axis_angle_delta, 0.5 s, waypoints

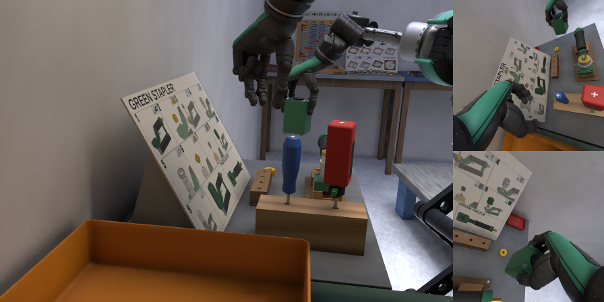R 475 -190 977, 0 0 -100, 82 -58 0, 52, tips 15 13 125, 21 79 126, 4 80 126, -13 80 121, -28 74 109. L 644 210 1068, 3 10 -99, -31 95 8, 43, tips 15 -18 124, 24 -76 125, 6 -76 125, -10 -40 66, -21 -39 60. Base. Camera 805 917 1186, -13 -95 -27, -99 13 2

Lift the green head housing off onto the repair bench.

right position: -2.0 -3.4 -8.8; rotation: 0.03 0.01 -1.00 2.0; gripper: 3.7; thumb: 0.1 3.3 -0.8; index: 0.0 -1.9 -0.3; middle: 0.0 -1.1 -0.2; ring: 0.1 -0.4 -0.1; little: 0.0 0.0 0.0
left position: 0.0 0.0 0.0; gripper: 4.3; thumb: 0.0 0.0 0.0; index: 0.0 0.0 0.0; middle: 0.0 0.0 0.0; little: 0.0 0.0 0.0
base: 0.0 0.0 0.0
